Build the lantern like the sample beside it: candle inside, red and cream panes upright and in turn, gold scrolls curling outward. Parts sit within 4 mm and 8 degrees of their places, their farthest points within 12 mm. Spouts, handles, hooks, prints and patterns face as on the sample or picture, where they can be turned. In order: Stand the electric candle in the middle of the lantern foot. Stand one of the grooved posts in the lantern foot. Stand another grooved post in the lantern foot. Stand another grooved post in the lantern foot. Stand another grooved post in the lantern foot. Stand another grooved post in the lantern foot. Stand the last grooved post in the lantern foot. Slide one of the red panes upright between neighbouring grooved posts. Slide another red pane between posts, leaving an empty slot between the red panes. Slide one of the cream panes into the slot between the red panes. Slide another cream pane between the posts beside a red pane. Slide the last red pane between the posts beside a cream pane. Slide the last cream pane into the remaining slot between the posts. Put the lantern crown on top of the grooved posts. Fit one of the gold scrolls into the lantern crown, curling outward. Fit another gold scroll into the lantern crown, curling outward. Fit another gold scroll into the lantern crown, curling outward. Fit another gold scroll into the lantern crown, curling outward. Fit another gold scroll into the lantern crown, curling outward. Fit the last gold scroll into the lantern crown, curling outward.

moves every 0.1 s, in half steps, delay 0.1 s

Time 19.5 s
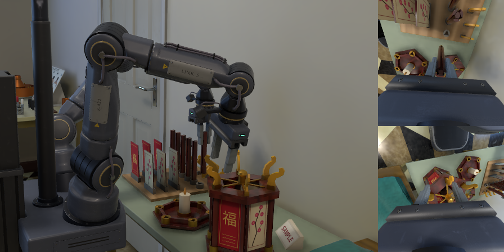C513 R523591540487596526455471584056e454518526 L517611662500600500583500556021e441535673

L498480374500448500500
L491486375498446500500
L485490376498446500500
L479492375498448500500
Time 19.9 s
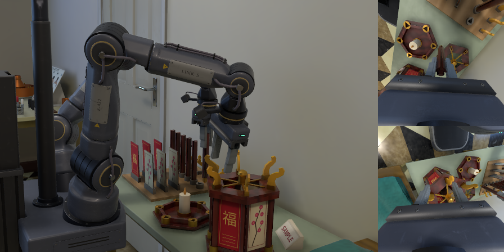C513 R523591539487596526455471584056e454518526 L517606635500600500557500582021e444532659

L473498374500454500500
L470506382500464500500
L467514389498476500500
L466524408498488500500
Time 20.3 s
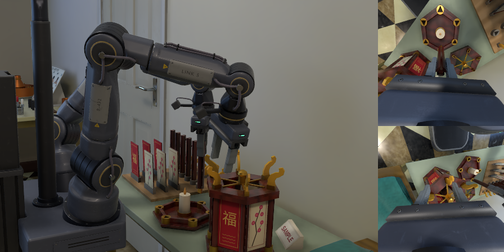C513 R523591539487596526455471584056e454518526 L512606608500600500526500596021e445530644

L474538437
L483548467
L492544489
L496528497
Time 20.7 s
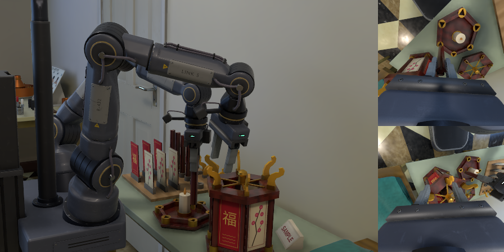C513 R523591539487596526455471584056e454518526 L507615593500600500521500598021e446531636

L498514502
hold
hold
hold
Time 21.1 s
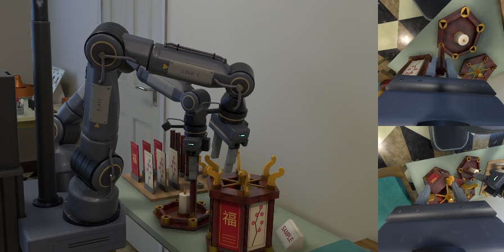C513 R523591540487596526455471584056e454518526 L507619593500600500521500598021e447532636

L498504500500498498500
L496510499
L496514501
L498514502
L498518502
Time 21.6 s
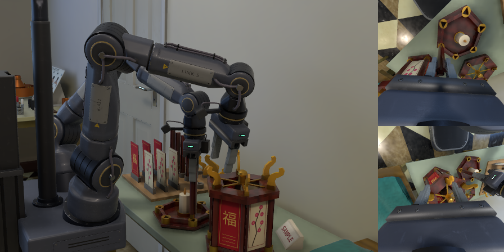C513 R523591539487596526455471584056e454518526 L507621593501600500520500598021e447533635

L498518502
L498516502
L498512500e510508502
L496508499
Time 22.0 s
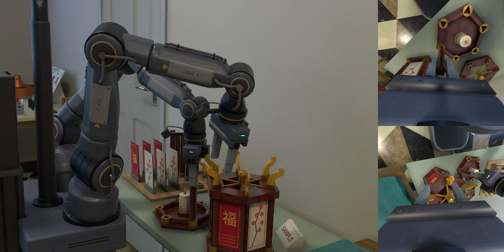C513 R523591540487596526455471584056e454518526 L507625593501600500520500598021e448534635

hold
hold
L498500502500500500516
hold
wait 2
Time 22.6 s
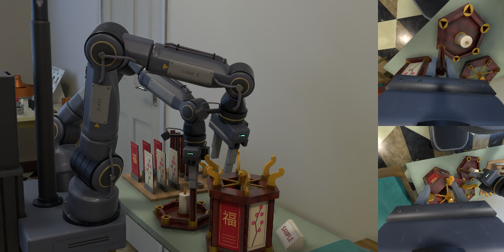C513 R523591540487596526455471584056e454518526 L507626593501600500520500598021e449534635

hold
hold
hold
hold
